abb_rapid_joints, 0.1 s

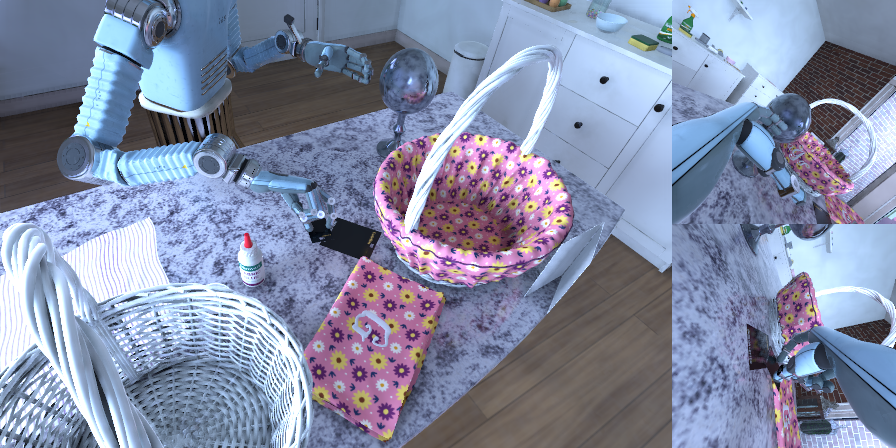R joints -6 45 15 119 44 -46 -34, 508 -382 72, 35 -46 -82, 85 52 8, 0, tips 21 85 125, 26 129 130, 7 69 81, -10 64 71, -21 60 63. L joints -8 17 -7 142 32 -35 69, 454 67 205, 26 -96 -14, -97 -25 -8, 108, tips 16 -23 126, 25 -155 127, 7 -155 127, -11 -156 122, -28 -156 103. Torso joints 318. Camera 677 -944 702, -14 67 -73, 96 26 6
T_ROB_R: MoveAbsJ [-5.5,45.3,14.7,119.4,43.6,-46.0,-34.1], vmax, fine, tool0;
T_ROB_R: g_MoveTo 0.0;
T_ROB_R: Set_thumb [21.2,84.5,124.9];
T_ROB_R: Set_index [25.7,129.1,129.6];
T_ROB_R: Set_middle [7.0,68.7,81.4];
T_ROB_R: Set_ring [-9.6,63.6,71.2];
T_ROB_R: Set_little [-20.7,60.3,62.8];
T_ROB_L: MoveAbsJ [-7.5,17.2,-6.9,141.7,31.8,-35.1,68.9], vmax, fine, tool0;
T_ROB_L: g_MoveTo 108.0;
T_ROB_L: Set_thumb [16.1,-22.9,126.3];
T_ROB_L: Set_index [24.9,-155.3,127.3];
T_ROB_L: Set_middle [6.5,-155.1,127.3];
T_ROB_L: Set_ring [-11.4,-155.8,122.4];
T_ROB_L: Set_little [-28.0,-155.7,103.1];
Set_torso [317.6];

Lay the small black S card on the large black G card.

T_ROB_R: MoveAbsJ [2.4,46.6,8.7,112.8,47.7,-44.7,-39.2], vmax, fine, tool0;
T_ROB_R: Set_thumb [21.0,87.4,123.8];
T_ROB_R: Set_index [25.4,124.5,129.8];
T_ROB_R: Set_middle [7.1,68.9,81.4];
T_ROB_R: Set_ring [-9.7,63.6,71.4];
T_ROB_R: Set_little [-19.9,60.5,62.7];
T_ROB_L: MoveAbsJ [-7.5,17.2,-6.9,141.7,31.9,-35.0,68.8], vmax, fine, tool0;
